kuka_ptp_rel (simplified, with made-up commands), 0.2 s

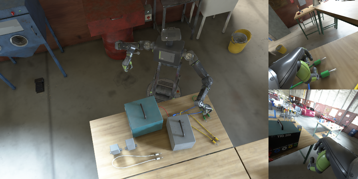R joints 52 78 -11 137 71 -89 72, 403 -301 338, 34 24 -91, 91 -34 25, 16, tips 17 25 106, 17 68 107, 6 44 74, -10 40 66, -22 39 59. L joints 41 52 -34 78 22 -114 136, 463 548 35, 21 18 -96, 64 -77 0, 15, tips 18 -26 107, 17 -68 108, 6 -43 74, -10 -40 66, -21 -39 59. Torso joints 446. Base. Camera 1492 265 2040, -46 -22 -86, -35 94 -6

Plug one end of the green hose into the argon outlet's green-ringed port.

R: GRIP(15.8)
L: PTP_REL {A1 -0.44, A2 0.15, A3 0.48, A4 0.48, A5 0.21, A6 -0.86, A7 0.87}
L: GRIP(14.9)
